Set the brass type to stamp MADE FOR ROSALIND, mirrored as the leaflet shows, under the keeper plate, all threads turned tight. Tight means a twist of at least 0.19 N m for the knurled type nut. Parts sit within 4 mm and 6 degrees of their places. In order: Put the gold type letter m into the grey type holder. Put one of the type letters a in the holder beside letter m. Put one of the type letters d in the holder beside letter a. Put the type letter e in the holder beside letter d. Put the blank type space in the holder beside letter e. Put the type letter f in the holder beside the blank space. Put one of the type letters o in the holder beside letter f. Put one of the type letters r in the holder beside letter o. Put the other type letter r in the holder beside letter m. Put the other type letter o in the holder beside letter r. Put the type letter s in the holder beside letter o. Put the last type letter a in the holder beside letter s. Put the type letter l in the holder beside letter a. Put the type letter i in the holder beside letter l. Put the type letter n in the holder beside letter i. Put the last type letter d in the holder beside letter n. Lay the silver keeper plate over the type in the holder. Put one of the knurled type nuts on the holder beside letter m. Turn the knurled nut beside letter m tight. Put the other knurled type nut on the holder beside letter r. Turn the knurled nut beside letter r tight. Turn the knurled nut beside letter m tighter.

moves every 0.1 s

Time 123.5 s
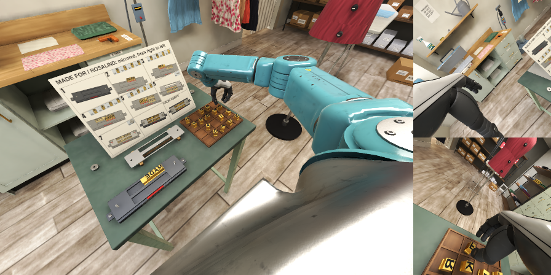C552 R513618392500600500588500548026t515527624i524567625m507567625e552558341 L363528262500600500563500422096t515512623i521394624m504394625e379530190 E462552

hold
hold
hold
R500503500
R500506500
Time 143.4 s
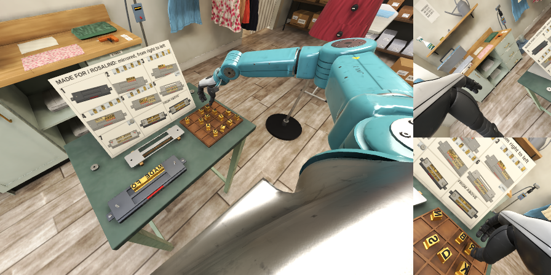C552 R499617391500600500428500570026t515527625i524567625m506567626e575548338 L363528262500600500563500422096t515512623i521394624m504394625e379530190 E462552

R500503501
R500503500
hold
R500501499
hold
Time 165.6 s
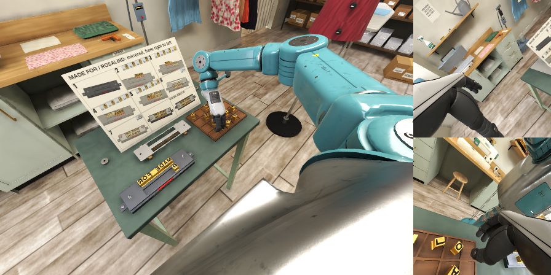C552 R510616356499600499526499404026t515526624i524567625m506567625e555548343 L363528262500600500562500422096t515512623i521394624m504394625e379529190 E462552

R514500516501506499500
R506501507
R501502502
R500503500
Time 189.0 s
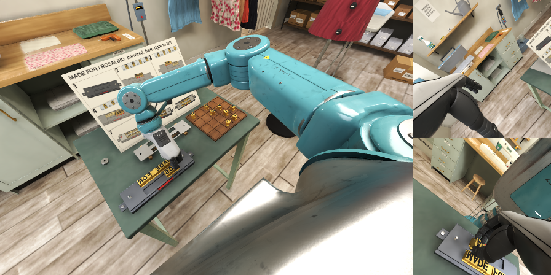C552 R470616312492599509564512424014t515531624i524559625m507560625e523548339 L363528262500600500563500422096t515512623i521394624m504394625e379529191 E462552

R478499466501491501500
R483500474501493501500
R490501485500496501500
R496501494500498501500
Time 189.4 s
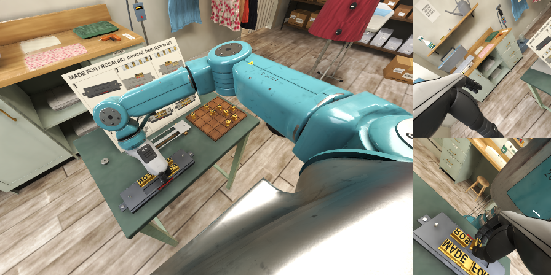C552 R464616303490599510570514430014t515531624i524559625m507560625e513549334 L363528262500600500563500422096t515512623i521394624m504394625e379529191 E462552

R499502499
R500503500
hold
R500501500
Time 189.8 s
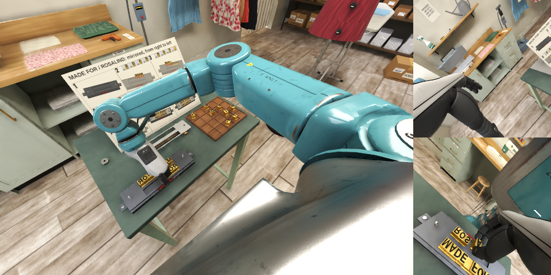C552 R463617303490599510570514430014t515531624i524559625m507560625e512550334 L363528262500600500563500422096t515512623i521394624m504394625e379529191 E462552

Rt502510497
hold
hold
R500504499500505500500e502499501
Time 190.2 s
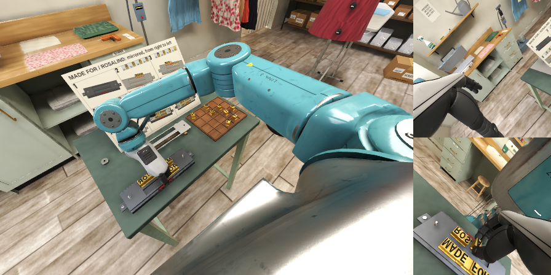C552 R463617303490599510570514430013t515531624i524559625m507560625e512550334 L363528262500600500563500422096t515512623i521394624m504394625e379529191 E462552

R501507499499510501500e504502502
R501508499
R501509499
R500508500500501500500
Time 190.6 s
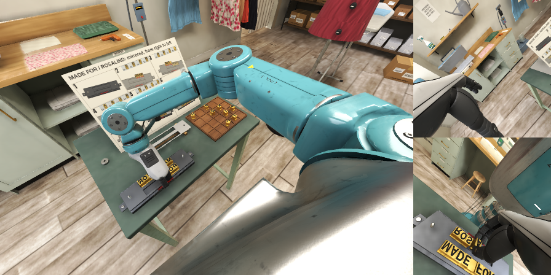C552 R464621302490599510564514424013t515531624i524559625m507560625e514551335 L363528262500600500563500422096t515512623i521394624m504394625e379530190 E462552

R500506500
R501504500
R502502499
R501501501497500497500
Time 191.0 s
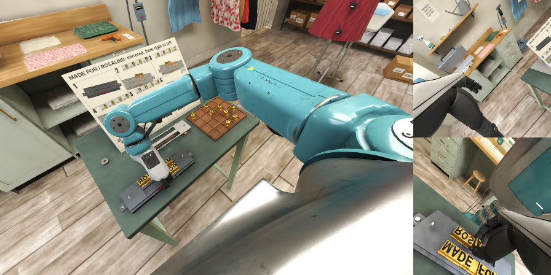C552 R464623302490599510563514424013t515531624i524559625m507560625e514552335 L363528262500600500563500422096t515512623i521394624m504394625e379530190 E462552

R500502503494500494500
R499502504493500493500
R499501503494500494500
R499501502
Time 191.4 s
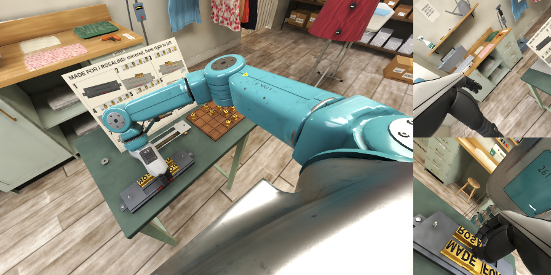C552 R464624303499600500564501423013t515531624i524559625m507560625e511555332 L363528262500600500563500422096t515512623i521394624m504394625e379530190 E462552

hold
R500500500
hold
Rt501508498i499496499m499496498
Rt500503500i500499500m500499500
R500501500t500499500i500501500m500501500
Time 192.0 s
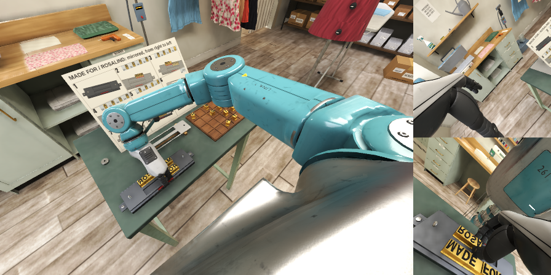C552 R464624303499600500564501423014t515531624i524560626m507560625e511555332 L363528262500600500563500422096t515512623i521394624m504394625e379530191 E462552

Rt500499500i500501500m500501500
R500500500t500498500i500502500m500502500
R500496501t500497500
R500491501m500502500
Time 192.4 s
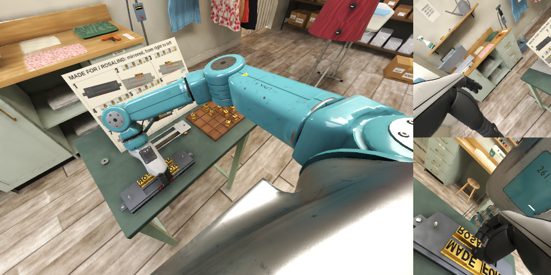C552 R464622303499600501564501423018t515529624i524562626m507563625e511555332 L363528262500600500563500422096t515512623i521394624m504394625e379530190 E462552

R501485501500501500500t500495500i500503500m500503500
R503481502500505500500i500504500m500504500e507488506
R507485508499515500500t500499500i500505500m500504500e518490511
R512493513499525500500e531495515
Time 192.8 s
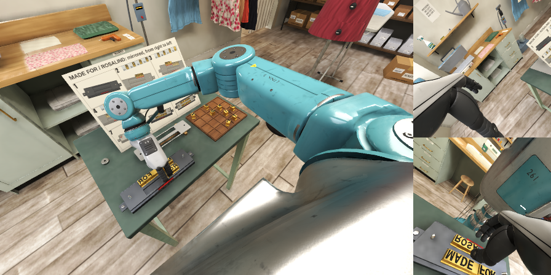C552 R466616306499600500551501414026t515525624i524566626m507567625e515551335 L363528262500600500563500422096t515512623i521394624m504394625e379529191 E462552

R517498518500533500500e543500516
R519499521500539500500e552499515
R520500521499541500500e556498512
R521501521499541500500e557497508
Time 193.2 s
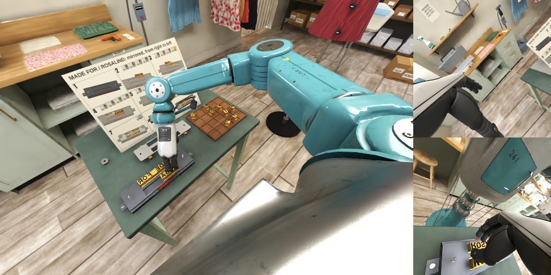C552 R474616315500600500495500400027t515526624i524567626m507568625e536550342 L363528262500600500563500422096t515512623i521394624m504394625e379530190 E462552

R521501522499541500500e556496503
R520500522500541500500
R520500522500541500500
R521500521500541500500
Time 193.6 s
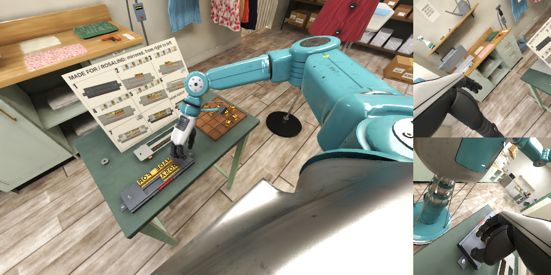C552 R483616324500600500438501422027t515526624i524567626m507568625e560548342 L363528262500600500562500422096t515512623i521394624m504394625e379530190 E462552

R521500521500541500500
R520500521500541500500e543492486
R520500522499541500500e538491485
R520500522500541500500e534493484
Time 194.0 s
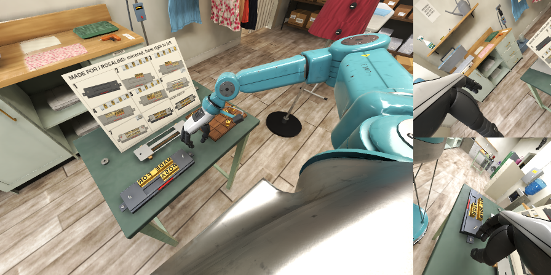C552 R492616334501600500404501472027t515526624i524567626m507568625e579545337 L363528262500600500562500422096t515512623i521394624m504394625e379530191 E462552

R520500521500541500500
R520500521500541501500
R520501521500541500500
R520500522500541500500
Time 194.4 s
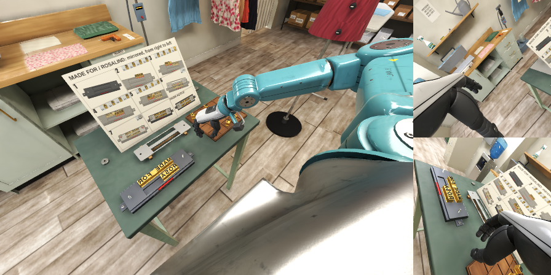C552 R500616343500600500405501532027t515526624i524567626m507568625e591545330 L363528262500600500563500422096t515512623i521394624m504394625e379530190 E462552

R520500522500542500500
R520500522500542500500
R519500522501542500500
R519500522501542500500
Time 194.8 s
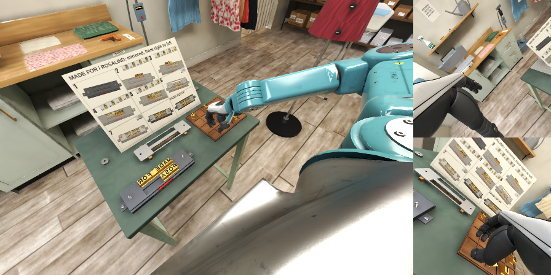C552 R509616353500600500442500582027t515526624i524567626m507568625e594546328 L363528262500600500563500422096t515512623i521394624m504394625e379530190 E462552

R520500522500541500500
R520501522500541500500e486500510
R520501522500541499500
R519500521500540499500
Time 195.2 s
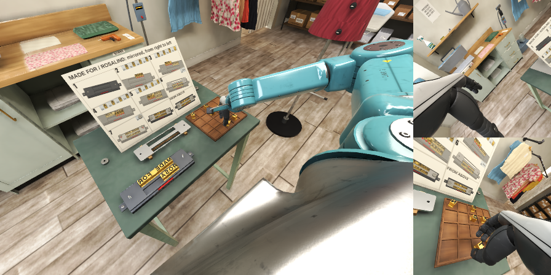C552 R517616362499600500500500600027t515526624i524567626m507568625e589546331 L363528262500600500563500422096t515512623i521394624m504394625e379529190 E462552

R517501517500535499500
R513501513500527499500
R507501508500516499500
R502501504500507499500
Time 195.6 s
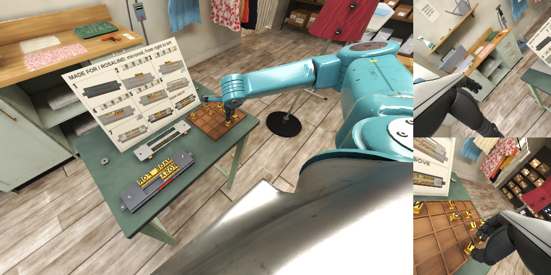C552 R522616367500600500533500594027t515526624i524567626m507568625e584547334 L363528262500600500563500422096t515512623i521394624m504394625e379529191 E462552

R501502501
R500503499500500500500
R500503499
R500502500
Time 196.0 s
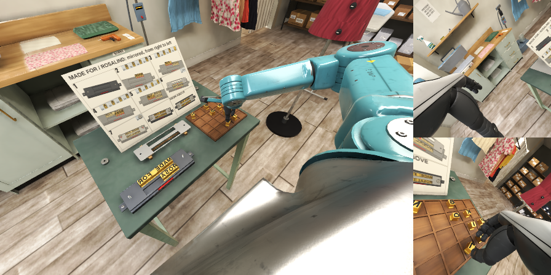C552 R522617367500600500534500594027t515526624i524567626m507568625e583548334 L363528262500600500563500422096t515512623i521394624m504394625e379529191 E462552

hold
hold
R500502500
R500506500
R500511500
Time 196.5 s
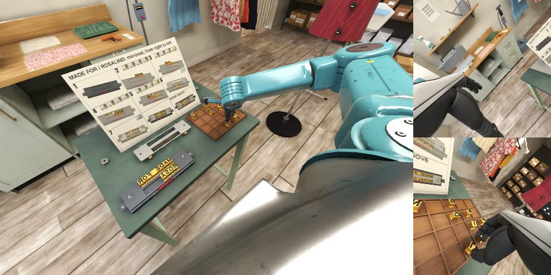C552 R522619367500600500534500594027t515526624i524567626m507568625e583548334 L363528262500600500563500422096t515512623i521394624m504394625e379530191 E462552

R500514501
R500513501
R499510500t500502501i500496500m500497500
R500506500t500504501i500494500m500495500
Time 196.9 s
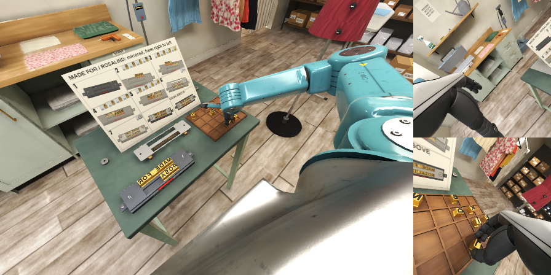C552 R522624368500600500534500594025t515526624i524567626m507567625e582550335 L363528262500600500563500422096t515512623i521394624m504394625e379529191 E462552

R500504500t500505500i500494500m500495500
Rt500506500i500493500m500495500
Rt500506500i500493500m500495500
Rt500500499i499499500m500494500
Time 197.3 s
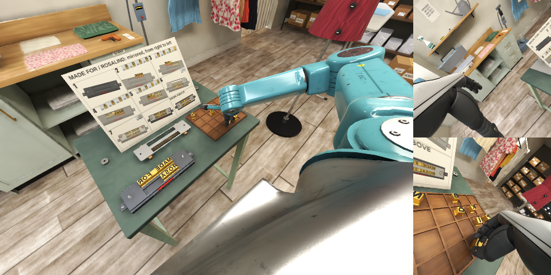C552 R522625368500600500534500594015t515531625i525560627m507561626e581551335 L363528262500600500563500422096t515512623i521394624m504394625e379529191 E462552

Rt501505498i499496498m500498499
Rt501509497i498495498m499498498
R500496499t501513496i499493497m499497497
R500491499
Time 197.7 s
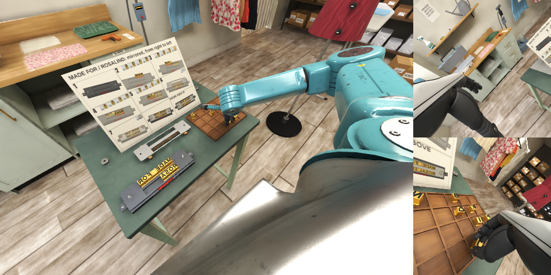C552 R522624368500600500534500594014t515531624i524560626m506560625e582550335 L363528262500600500563500422096t515512623i521394624m504394625e379529190 E462552

R500483500500499500500t501511497i499493498m500496498
R498477499499496500500
R493481493499488500500
R489490488499478500500
